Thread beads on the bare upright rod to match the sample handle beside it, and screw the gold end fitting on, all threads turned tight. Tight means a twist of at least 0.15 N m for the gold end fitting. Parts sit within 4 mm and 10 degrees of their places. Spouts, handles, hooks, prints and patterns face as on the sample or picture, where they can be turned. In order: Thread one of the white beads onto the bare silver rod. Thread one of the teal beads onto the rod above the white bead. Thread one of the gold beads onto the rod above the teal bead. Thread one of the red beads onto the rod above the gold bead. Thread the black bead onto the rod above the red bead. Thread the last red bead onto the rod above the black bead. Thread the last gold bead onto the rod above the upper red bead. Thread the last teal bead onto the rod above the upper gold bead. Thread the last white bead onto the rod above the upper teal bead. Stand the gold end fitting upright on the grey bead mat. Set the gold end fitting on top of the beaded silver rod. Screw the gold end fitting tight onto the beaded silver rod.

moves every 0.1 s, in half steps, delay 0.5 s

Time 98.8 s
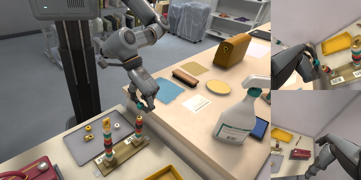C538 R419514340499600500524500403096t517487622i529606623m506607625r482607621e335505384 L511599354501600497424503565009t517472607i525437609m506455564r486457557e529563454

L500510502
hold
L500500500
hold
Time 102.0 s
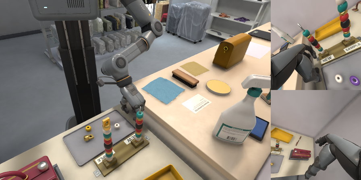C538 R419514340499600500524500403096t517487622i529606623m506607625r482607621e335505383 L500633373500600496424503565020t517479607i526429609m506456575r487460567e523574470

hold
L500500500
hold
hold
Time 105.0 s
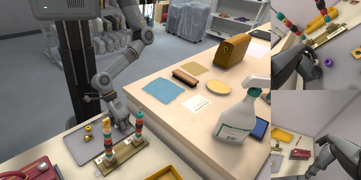C538 R419514340499600500524500403096t517487622i529606623m506607625r482607621e335505383 L489650374502600498424503565009t517472607i525437609m506456570r487460562e514579467

L500498500
L500488500m500499498r500499499
L502472500
L511448498e520488504
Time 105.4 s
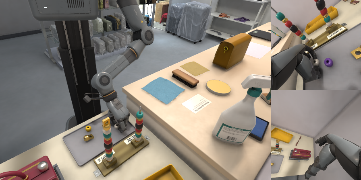C538 R419514340499600500524500403096t517487622i529606623m506607625r482607621e335505383 L489650374502600498424503565008t517472607i525437609m506456567r487460559e514579467

L519426495e528482503
L528412493e534478504
L534406492500500500500e534476502
L538404491e533474500
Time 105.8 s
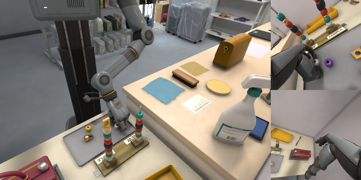C538 R419514340499600500524500403096t517487622i529606623m506607625r482607621e335505383 L489647374502600498424503565009t517472607i525437609m506455564r487458557e515579467

L538404491e531472498
L536404491e527472495
L537404487e526474491
L539408475e522474480
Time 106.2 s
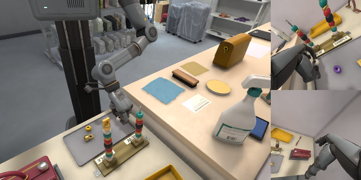C538 R419514340499600500524500403096t517487622i529606623m506607625r482607621e335505383 L493631373502600498424503565009t517472607i525437609m506455563r487458557e522574468

L542418463500500500500e518474469
L537440444
L533464435
L522482445
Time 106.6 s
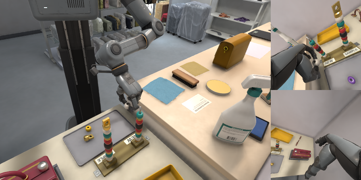C538 R419514340499600500524500403096t517487622i529606623m506607625r482607621e335505383 L502610371502600498424503565009t517472607i525437609m506455563r487458557e528568467

L511496465498500500500
L505500485
hold
hold
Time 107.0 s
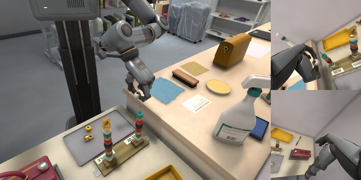C538 R419514340499600500524500403096t517487622i529606623m506607625r482607621e335505383 L511594360502600498424503565009t517472607i525437609m506455563r487458557e530564458

hold
Lt500495499i499507497r500499499
hold
hold
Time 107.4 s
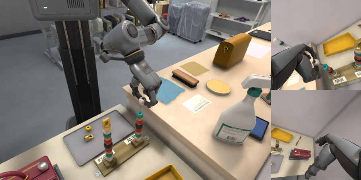C538 R419514340499600500524500403096t517487622i529606623m506607625r482607621e335505383 L513593355502600498424503565009t517472607i525437609m506455563r487458557e529563455

hold
L494506497
L489514494
L489516494
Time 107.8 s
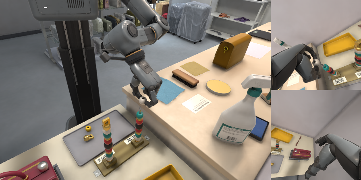C538 R419514340499600500524500403096t517487622i529606623m506607625r482607621e335505383 L513593355502600497424503565009t517472607i525437609m506455563r486457557e530563455

L495516495
L498516498
L500516502
L500522502
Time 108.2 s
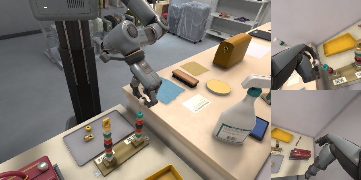C538 R419514340499600500524500403096t517487622i529606623m506607625r482607621e335505383 L512594355502600497424503565009t516472608i525438609m506455563r486457556e529564454

L500526500
L500526500e500500502
L500520500
L500510502t503495498
